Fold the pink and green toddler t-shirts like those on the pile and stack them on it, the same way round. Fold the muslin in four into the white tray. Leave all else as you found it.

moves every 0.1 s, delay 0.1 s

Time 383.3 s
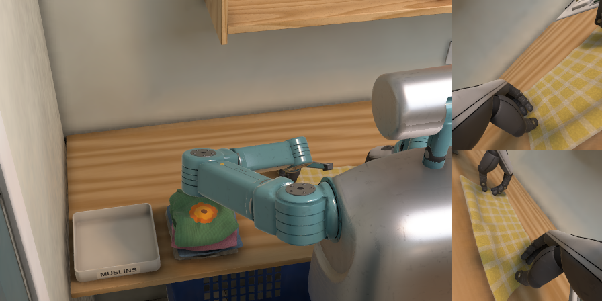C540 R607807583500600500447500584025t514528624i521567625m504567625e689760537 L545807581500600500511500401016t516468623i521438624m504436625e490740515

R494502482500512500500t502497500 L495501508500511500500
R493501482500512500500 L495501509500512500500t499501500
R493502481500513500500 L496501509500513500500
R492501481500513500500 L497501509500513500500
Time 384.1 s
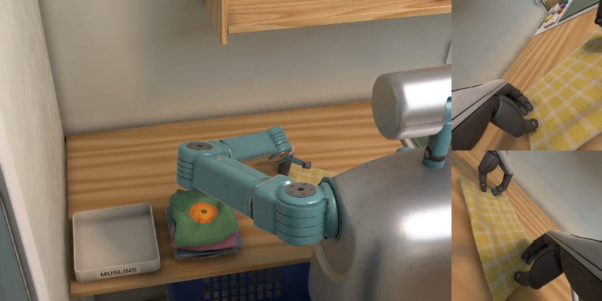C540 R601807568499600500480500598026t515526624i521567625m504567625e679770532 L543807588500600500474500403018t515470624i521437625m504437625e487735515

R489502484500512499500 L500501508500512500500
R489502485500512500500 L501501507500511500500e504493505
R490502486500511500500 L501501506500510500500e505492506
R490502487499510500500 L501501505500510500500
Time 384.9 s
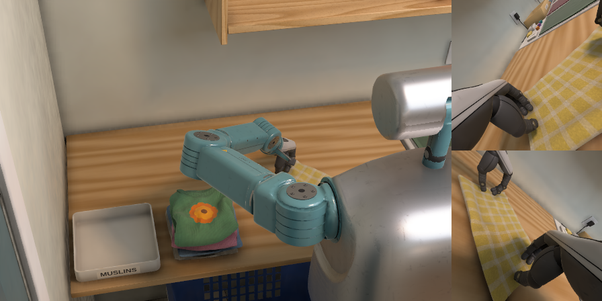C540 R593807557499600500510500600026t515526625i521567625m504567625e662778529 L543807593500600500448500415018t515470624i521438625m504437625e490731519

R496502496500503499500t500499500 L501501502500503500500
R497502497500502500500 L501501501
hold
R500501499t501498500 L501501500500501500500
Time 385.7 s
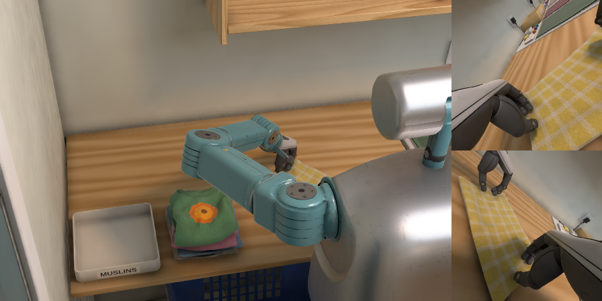C540 R591805556500600500514500599027t516525624i521567625m504567625e658779528 L543806593500600500444500417018t515470624i521437625m504436625e491730519

R502490499e479521459 L500488500
R502497500e492508482
Rt499500500 L500500501
hold
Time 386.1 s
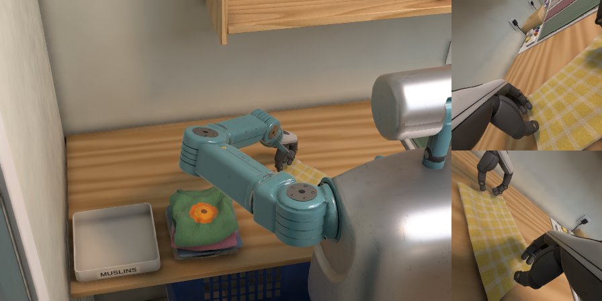C540 R592801556500600500514500599026t516526624i521567625m504567625e651786514 L543802593500600500444500417026t515474624i521433625m504433625e490728519

Rt499497500i500503500m500504500 Lt500503500i500497500m500497500
R500499501500499500500t500493500i500507500m500507500 L500499500500498500500t500507500i500493500m500493500
R501498502500497500500 L500498500500497500500
R501496504500493500500 L500496498500496500500
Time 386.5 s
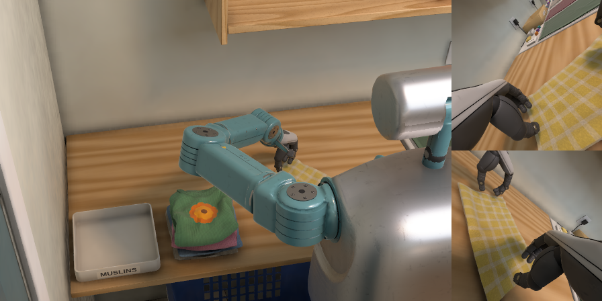C540 R592801556500600500513500599036t515522624i521572625m504572625e651786514 L543801593500600500445500416035t515478624i521428625m504428625e490728519

R501495505500490500500 L500495497500493500500
R501493507500487500500 L501494497500491500500
R501492508500485500500 L502493496500490500500
R501492509500483500500 L502492494500489500500e497494499
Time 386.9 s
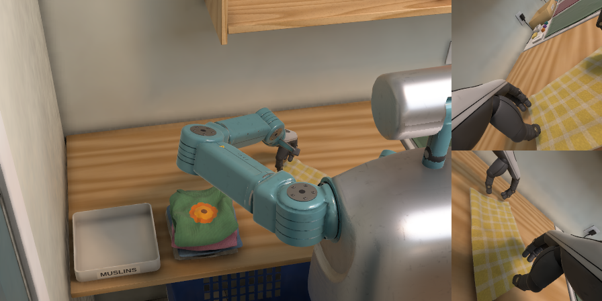C540 R592799558500600500497500600040t515519624i521574625m504574625e655785517 L544799592500600500454500411040t515480624i521426625m504426625e489727518

R500493510500483500500 L501493493500488500500
R499494511500484500500 L501494492500488500500
R499495510500484500500 L502494492500489500500
R499495510500483500500 L502495491500489500500
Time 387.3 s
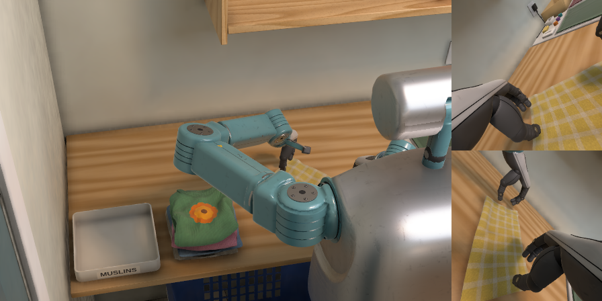C540 R592796562500600500472500596040t515519624i521574625m504574625e660783521 L544796589500600500470500405040t515480624i521426625m504426625e487725517

R499495511500483501500 L502496491500489500500
R498497512500484501500 L502497490500489500500
R498498512500484500500 L502498490499488500500
R497499511500484500500e511489512 L503499489499488500500
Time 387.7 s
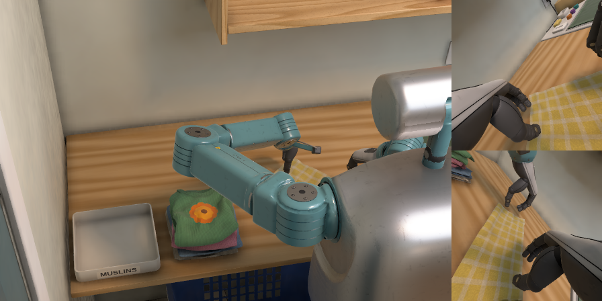C540 R591794567500600500450500586040t515519624i521574625m504574625e665780526 L545794585500600500486500401040t515480624i521426625m504426625e486726517

R497499512500484500500 L504500489500488500500
R495500512500483500500 L505501488500487500500
R493501512500483500500 L506501487500486500500
R490501512500484501500 L509501486500486500500e508503506
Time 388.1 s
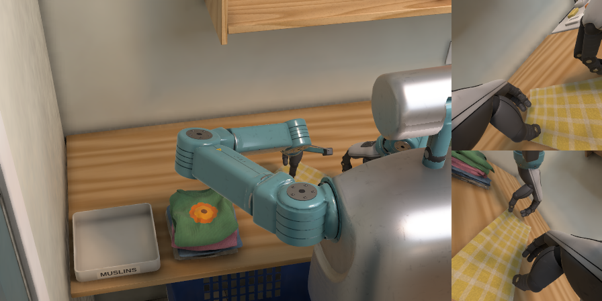C540 R589794572500600500430500571040t515519624i521574625m504574625e668775531 L547794580500600500506500400040t515480624i521426625m504426625e487728517

R489501512500484501500 L511501485500487500500e511503508
R487501512500484500500 L512501484500487500500e512505508
R485502513500484500500 L513503482499486500500
R483503513500483500500 L514503482500486500500
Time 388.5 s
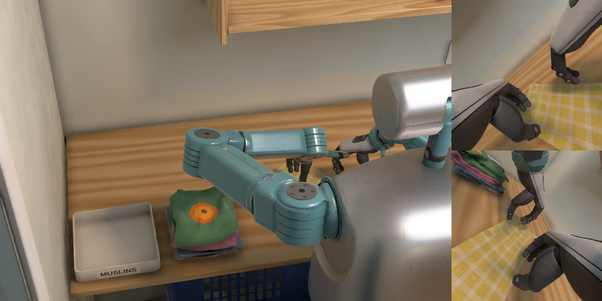C540 R584795577500600500415500553040t515519624i521574625m504574625e667771536 L551795574500600500526500403040t515480624i521426625m504426625e491730520

R483503512500484500500 L515504482500487500500
R484503511500486500500 L514504484500488500500
R487503509500489500500 L511503486499490500500
R491502506500492501500 L508502490499493501500
